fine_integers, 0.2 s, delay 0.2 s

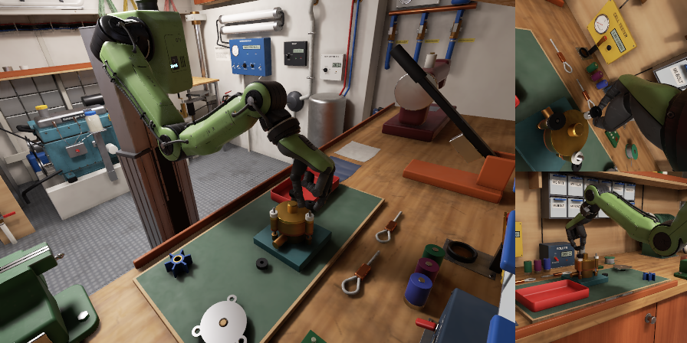R 667 -293 1042, 1 -29 -96, 100 4 0, 7, tips 16 31 124, 17 61 126, 7 45 63, -10 43 55. Camera 772 -700 1347, -41 77 -48, 90 44 -6
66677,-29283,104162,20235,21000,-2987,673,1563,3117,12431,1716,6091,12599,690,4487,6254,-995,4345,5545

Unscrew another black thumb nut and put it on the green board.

65850,-34733,104346,21788,19453,-3179,0,1838,5054,11798,1936,4074,11838,687,4494,6254,-993,4348,5537
